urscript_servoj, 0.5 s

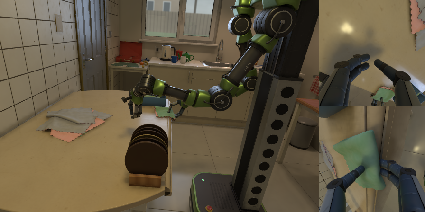R joints 4 -28 98 128 -19 49, 446 -196 780, 66 12 -74, -73 -13 -67, 32, tips 0 -25 146, 12 24 147, -12 24 147. L joints 3 20 83 43 -70 125, 666 149 902, 15 -19 -97, 63 -74 24, 10, tips 0 14 146, 12 -13 147, -12 -13 147. Torso joints 656. Base. Camera 490 1120 1342, 4 -93 -36, -100 -6 6
servoj([0.0730, -0.4903, 1.7169, 2.2358, -0.3243, 0.8477]) # right
rq_move(190) # right
set_thumb([0.000, -0.025, 0.146]) # right
set_index([0.012, 0.024, 0.147]) # right
set_middle([-0.012, 0.024, 0.147]) # right
servoj([0.0444, 0.3521, 1.4536, 0.7527, -1.2231, 2.1804]) # left
rq_move(235) # left
set_thumb([0.000, 0.014, 0.146]) # left
set_index([0.012, -0.013, 0.147]) # left
set_middle([-0.012, -0.013, 0.147]) # left
set_torso([0.656])
set_base([0.000, 0.000, 0.0000])

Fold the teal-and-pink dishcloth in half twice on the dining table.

servoj([0.0365, -0.4627, 1.8381, 1.1005, -0.2326, 1.9907]) # right
rq_move(225) # right
set_thumb([0.000, -0.016, 0.146]) # right
set_index([0.012, 0.015, 0.147]) # right
set_middle([-0.012, 0.015, 0.147]) # right
rq_move(234) # left
set_thumb([0.000, 0.015, 0.145]) # left
set_index([0.012, -0.014, 0.147]) # left
set_base([0.000, 0.000, 0.0001])
